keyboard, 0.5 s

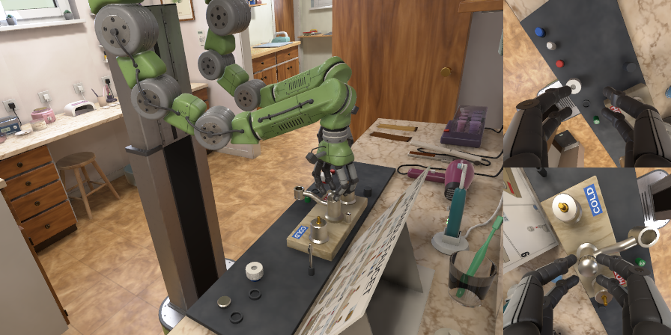R 175 463 773, 0 100 0, -57 0 82, 28, tips 18 -22 146, 18 22 146, -18 21 146, -18 -21 146. L 228 452 1005, 0 100 0, 42 0 -91, 46, tips 19 31 147, 18 -31 147, -18 -31 147, -18 31 147. Base. Camera 593, -4 43 90, 99 10 0

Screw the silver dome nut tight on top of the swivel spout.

R> a55 r14 w28 q14 x1 thumb 0 1 0 index 0 -2 0 middle 0 -1 0 ring 0 1 0
